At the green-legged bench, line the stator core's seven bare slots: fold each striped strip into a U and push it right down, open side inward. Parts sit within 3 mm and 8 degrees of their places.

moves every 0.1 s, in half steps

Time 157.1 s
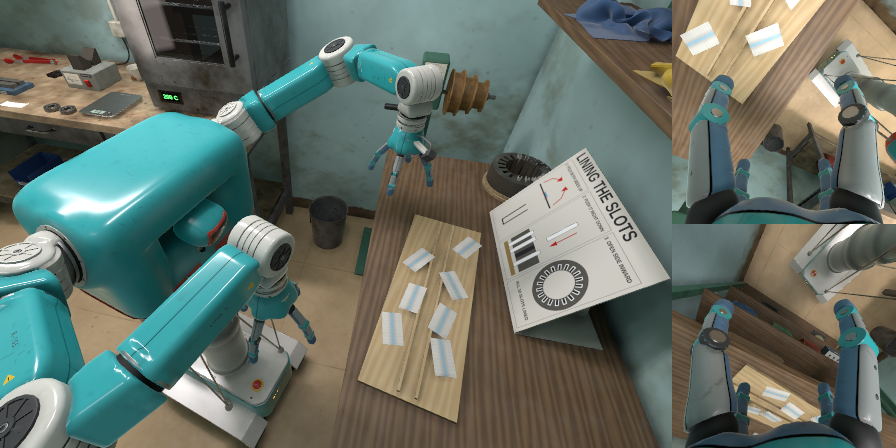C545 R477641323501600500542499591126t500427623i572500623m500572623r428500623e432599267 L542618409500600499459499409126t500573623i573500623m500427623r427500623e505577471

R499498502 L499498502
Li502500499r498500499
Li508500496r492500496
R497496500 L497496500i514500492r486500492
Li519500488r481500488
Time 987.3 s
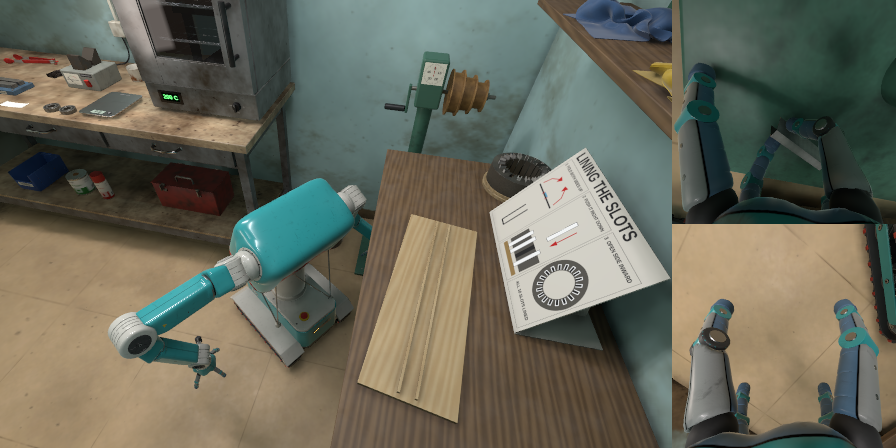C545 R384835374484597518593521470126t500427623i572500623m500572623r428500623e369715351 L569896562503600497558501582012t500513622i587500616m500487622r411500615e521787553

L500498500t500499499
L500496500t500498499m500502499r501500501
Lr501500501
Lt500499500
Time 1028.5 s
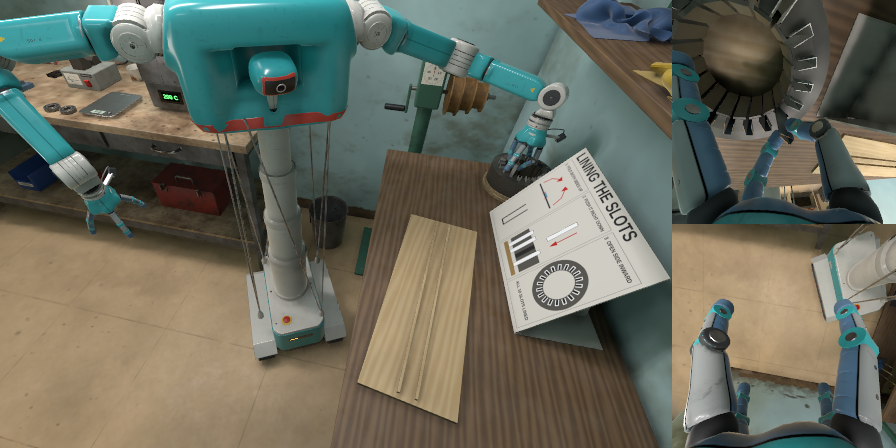C545 R345674420495597523567521429126t500427623i572500623m500572623r428500623e312564434 L647648465488598485571498429006t500511623i598500607m500492623r403500607e595586514

L497508500510500491500
L498510499509500489500
L498510499508500491500
hold
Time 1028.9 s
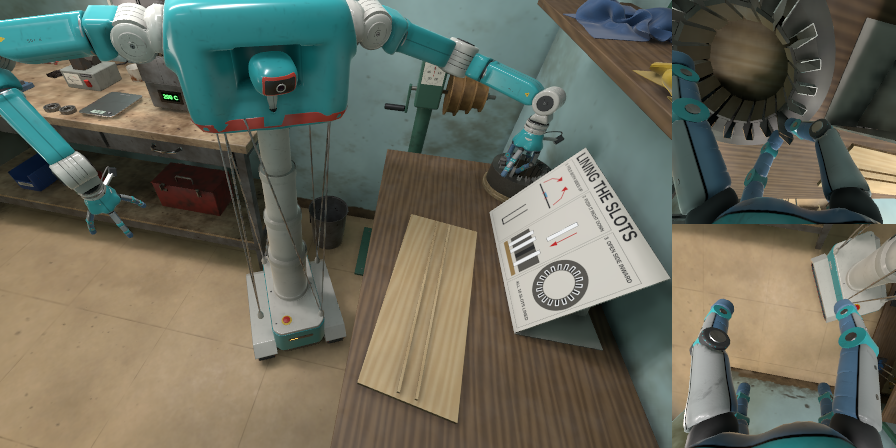C545 R345674420495597523567521429126t500427623i572500623m500572623r428500623e312564434 L647650465495600492571498429006t500511623i598500607m500492623r403500607e594586515

L500500500501500498500
L500498500
hold
hold
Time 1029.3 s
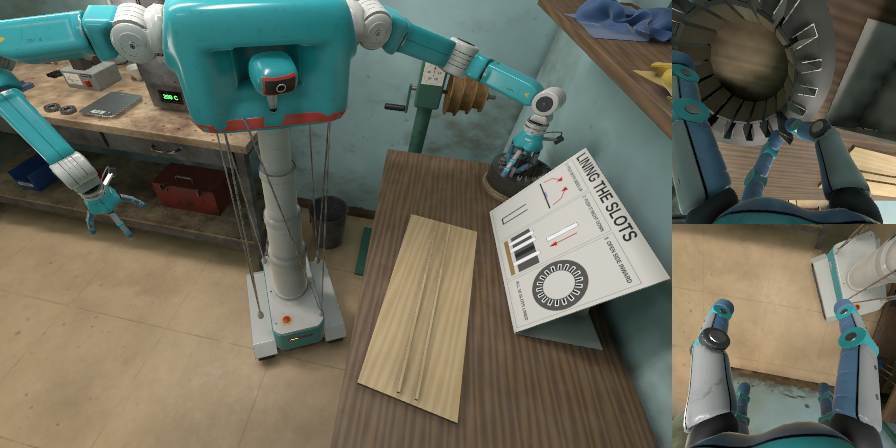C545 R345674420495597523567521429126t500427623i572500623m500572623r428500623e312564434 L647650465495600492571498429006t500511623i598500607m500492623r403500607e594586515

Lm500499500
Lm500501500r500500499
Lt500502500m500498500r501500500
Lt500503500m500497500r499500499
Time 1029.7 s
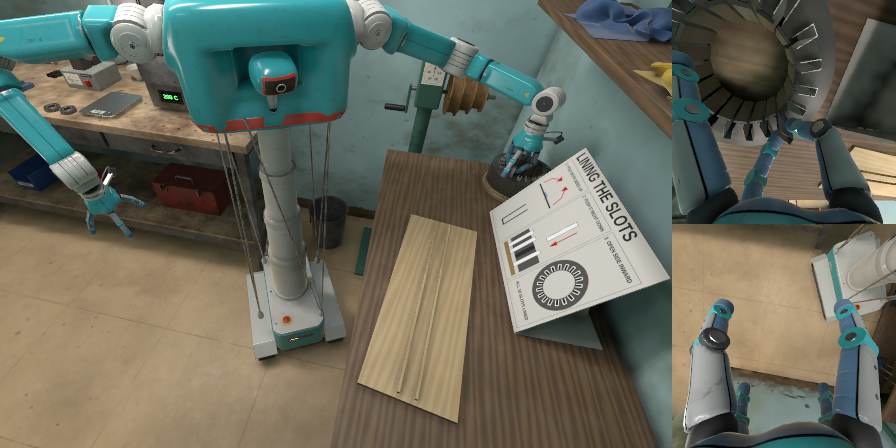C545 R345674420495597523567521429126t500427623i572500623m500572623r428500623e312564434 L647650465495600492571498429008t500512623i598500607m500491623r407500610e594586515

Lt500504500m500496500r497500498
Lt500508500m500491500r498500499
Lt500510500i499500501m500488500r499500500
hold
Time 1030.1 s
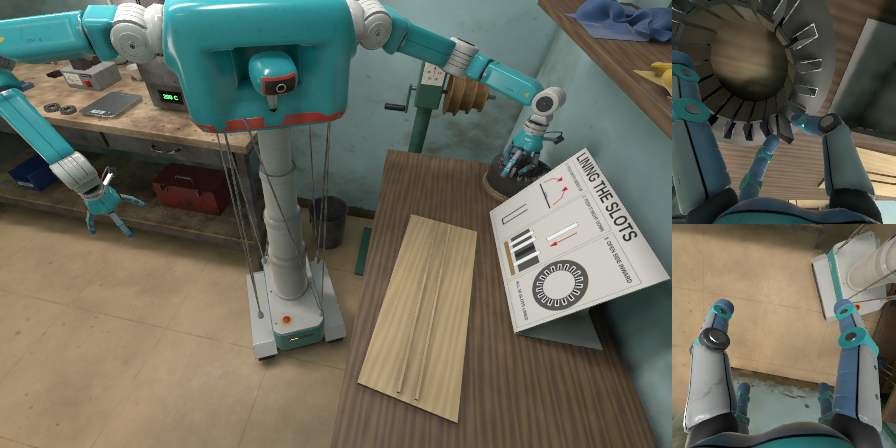C545 R345674420495597523567521429126t500427623i572500623m500572623r428500623e312564434 L647650465495600492571498429026t500521623i598500607m500482623r403500608e594586515

Lm500493500
Lt500501500i499500501
hold
hold
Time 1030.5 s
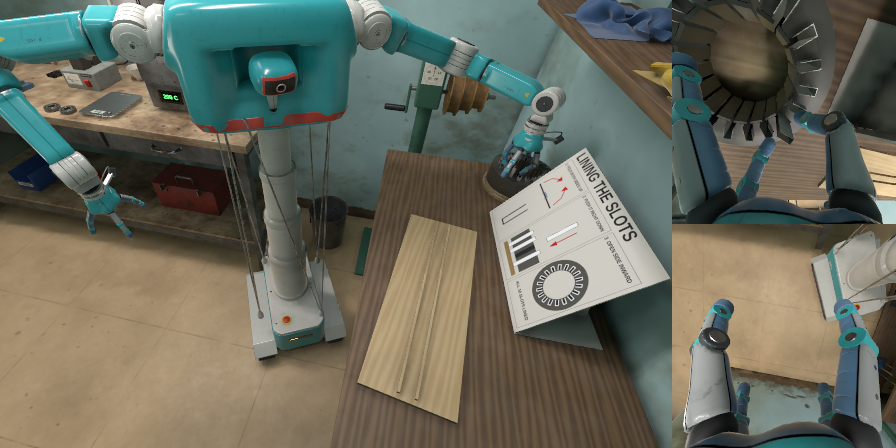C545 R345674420495597523567521429126t500427623i572500623m500572623r428500623e312564434 L647650465495600492571498429033t500524623i597500608m500477623r404500608e594586515

hold
hold
hold
hold
